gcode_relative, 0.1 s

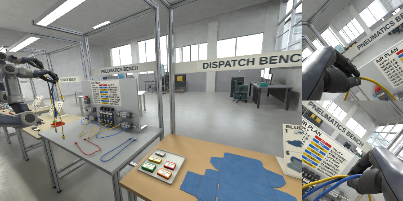R 574 -1 1413, 67 0 -74, 74 0 67, 0, tips 11 42 124, 18 54 126, 4 57 124, -13 50 122, -28 51 109. L 621 342 1541, 67 0 -74, -74 0 -67, 0, tips 17 -40 126, 22 -55 127, 4 -54 123, -13 -49 122, -27 -51 109. Base. Camera 153 -1122 1416, 82 53 -19, 53 -84 -6

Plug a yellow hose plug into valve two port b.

T1 G91 G1 X0.1 Y0.4 Z0.0 A0.0 B0.0 C0.0 S0.6
T2 G91 G1 X0.1 Y0.5 Z-0.2
M100 (base) 0.9 4.2 0.0
